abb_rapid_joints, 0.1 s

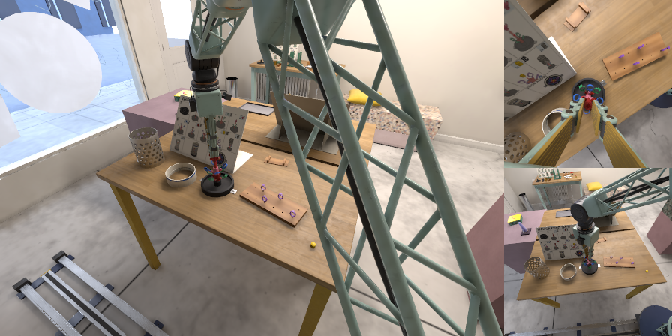R joints -26 38 81 0 61 97, 812 377 189, 0 0 -100, -95 -32 0, 20. Torso joints 56. Base. Camera 67 211 651, 80 1 -59, 2 -100 0
MoveAbsJ [-25.8,38.0,81.3,-0.1,60.6,96.9], vmax, fine, tool0;
g_MoveTo 19.7;
Set_torso [56.1];
Set_base [0.0,0.0,0.0];

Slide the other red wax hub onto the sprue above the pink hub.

MoveAbsJ [-25.7,38.1,81.6,-0.1,60.2,96.9], vmax, fine, tool0;
g_MoveTo 0.1;
Set_base [0.1,0.2,0.0];
